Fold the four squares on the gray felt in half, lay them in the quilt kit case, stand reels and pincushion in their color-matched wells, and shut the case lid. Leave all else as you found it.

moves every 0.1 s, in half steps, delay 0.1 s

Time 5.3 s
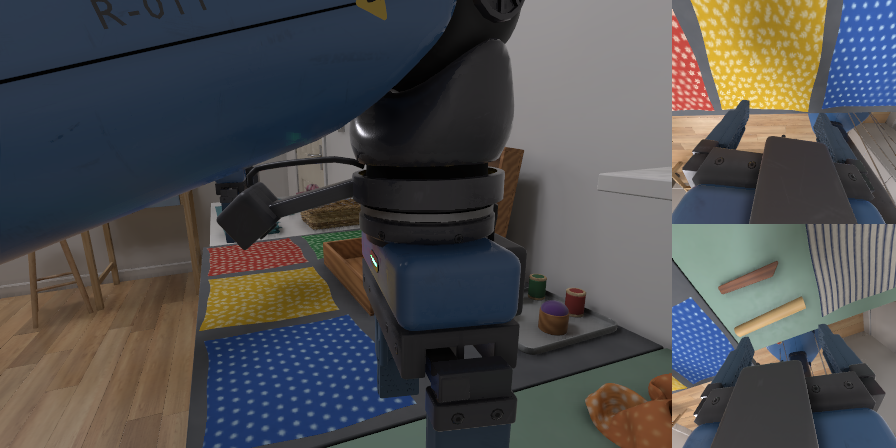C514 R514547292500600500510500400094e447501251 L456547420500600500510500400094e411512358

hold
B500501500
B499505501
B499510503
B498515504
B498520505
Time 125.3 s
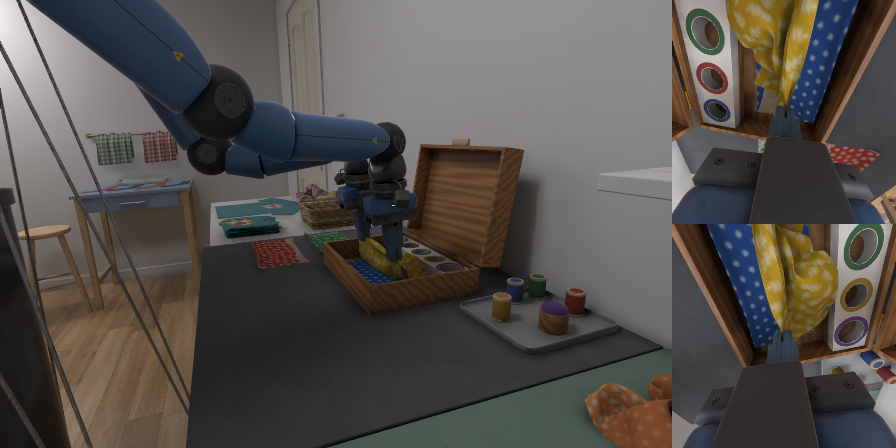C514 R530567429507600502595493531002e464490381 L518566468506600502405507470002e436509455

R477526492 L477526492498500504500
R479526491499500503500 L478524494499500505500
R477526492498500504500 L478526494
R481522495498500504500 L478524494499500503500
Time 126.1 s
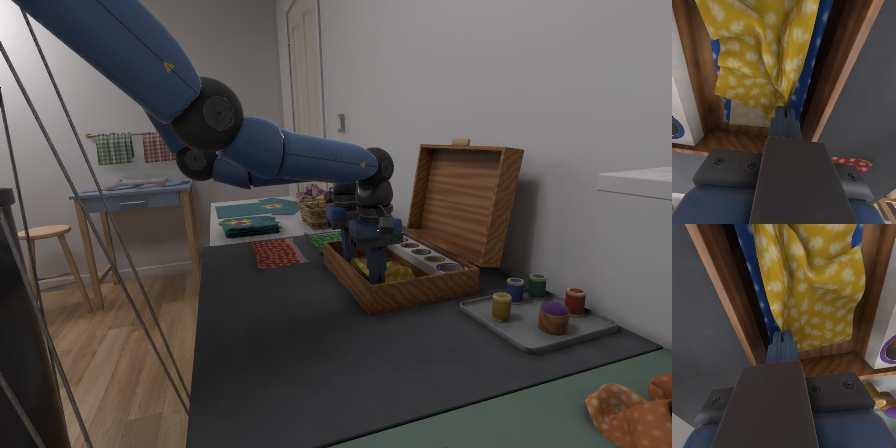C514 R522578426501600501595499531002e460494380 L509578465501600500405501469002e430512454

R494506497 L493506500501500502500
hold
hold
hold
R503498501500500500512 L503498501500500500512
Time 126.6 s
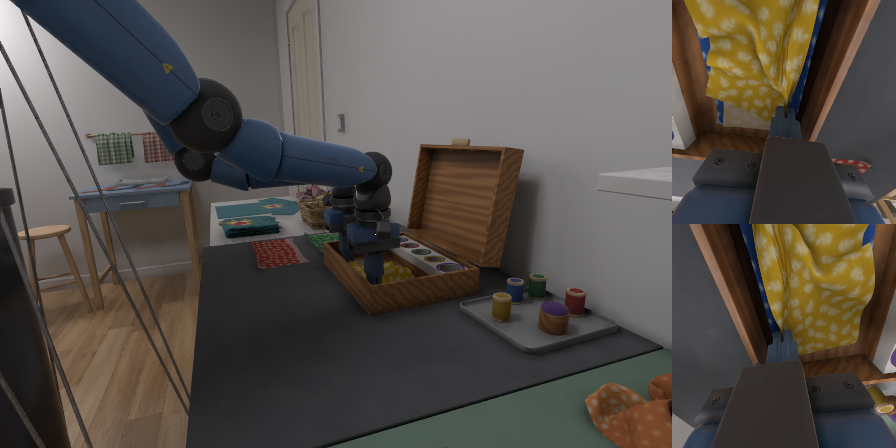C514 R520579425500600500595500531002e460494379 L508579465500600500405500469002e429512453

R504496500500500500514 L503498501500500500514
R504496500 L503498501
R503498501500500500516 L503496501500500500516
R503496501
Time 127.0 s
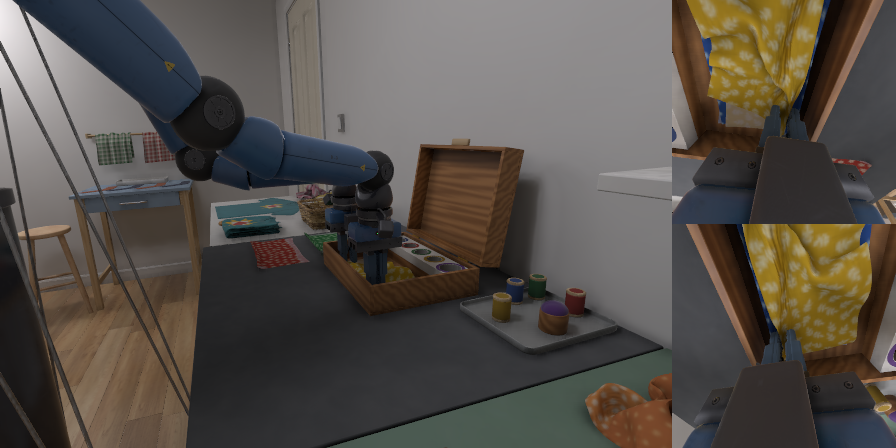C514 R521578426500600501595500531017e461494380 L509579465500600500405500469018e430512453

R500494500 L501494502
R501490502 L501490502
R501484502 L502484499
R503476501 L502476499
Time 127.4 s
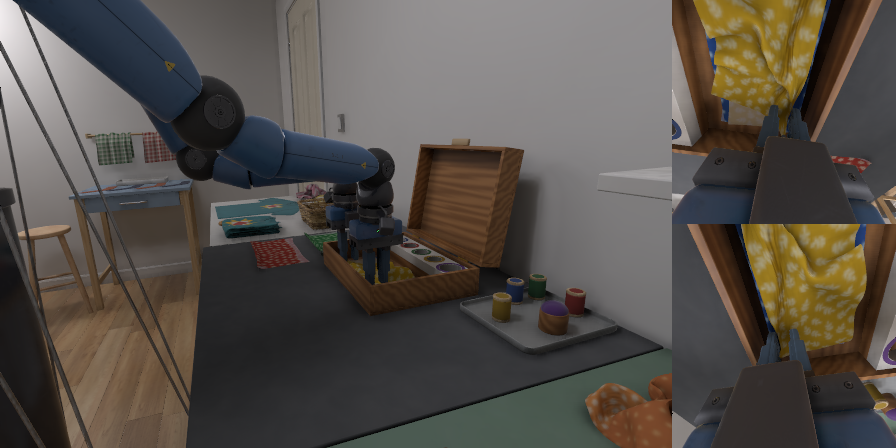C514 R522577426500600501595500531018e461494380 L509577465500600500405500469018e430512454

R502472499 L503470501
R502470499 L503470501
R501470502 L503470501
R501474502 L502474499
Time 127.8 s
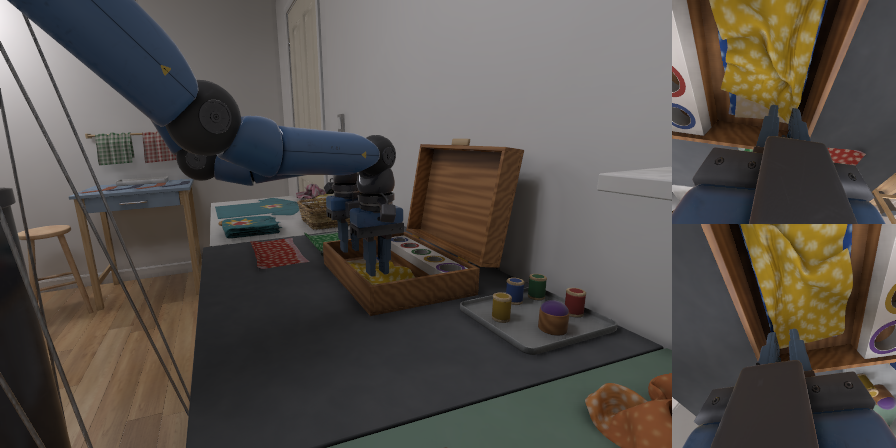C514 R522571426500600501595500531018e460495379 L510571465501600500405501469018e430512454

R500480500 L500480500
R500490500 L500488500
R500496500
L500500500
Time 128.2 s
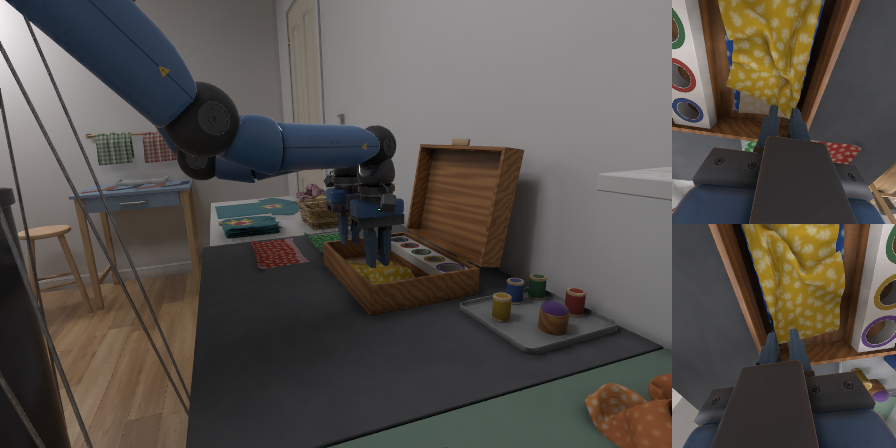C514 R522567426500600501595500531018e459496378 L510567465501600500405501469018e430512454

hold
L503500501
R500500500 L514504501
L527508503
L540510505
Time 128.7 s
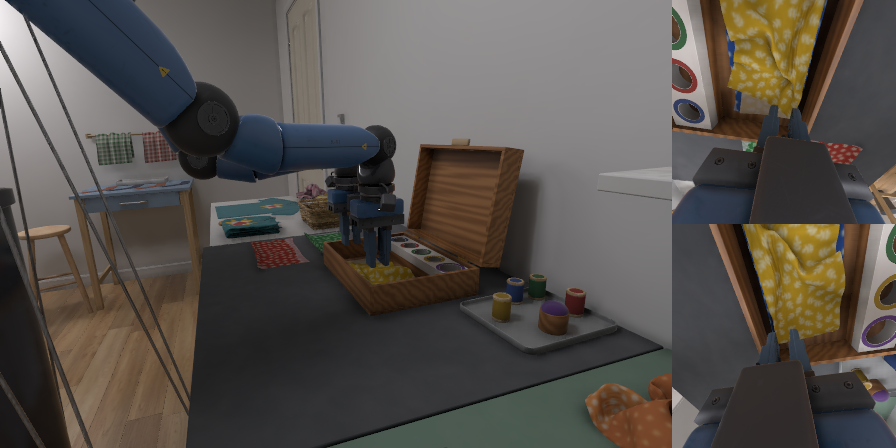C514 R522567426500600501595500531018e459496378 L511568465500600500405501469018e432511454

L547512505500500500497
L549514504
L546514503
L537514504500500500496
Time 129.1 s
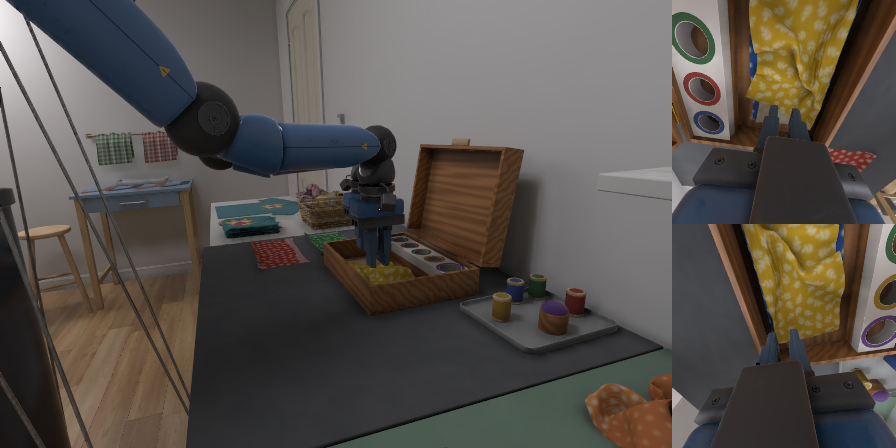C514 R522567426500600501595500531018e459496378 L521571466500600500405500469018e442506455

L528518505
L521522504
L513526502
L507526500
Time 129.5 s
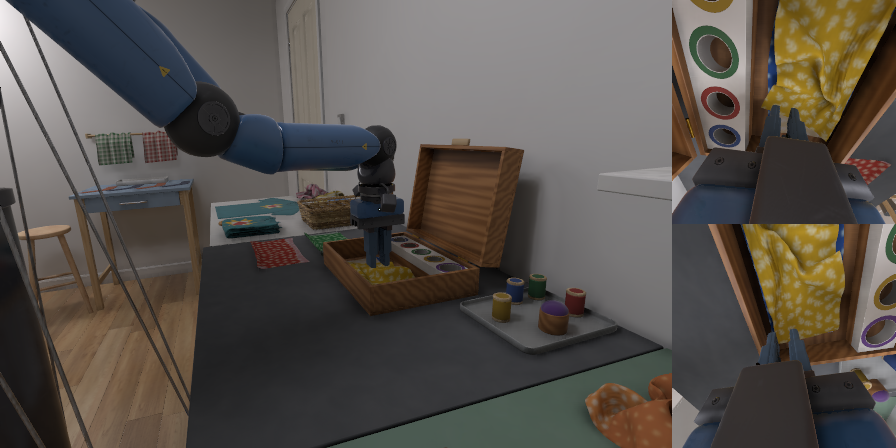C514 R522567426500600501595500531018e459496378 L528575467500600500405500469014e451500456

L505524501
L503518501
L500512500
L500508500
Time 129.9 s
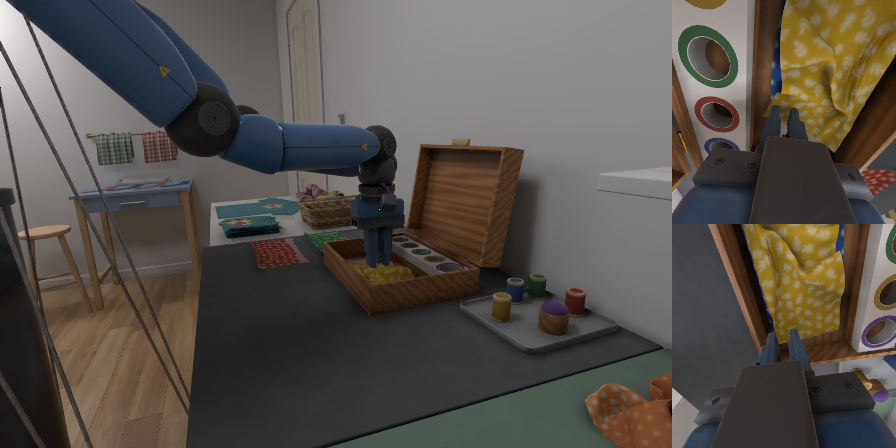C514 R522567426500600501595500531018e459496378 L529580467500600500405500469014e454497457

L500506500
hold
hold
hold
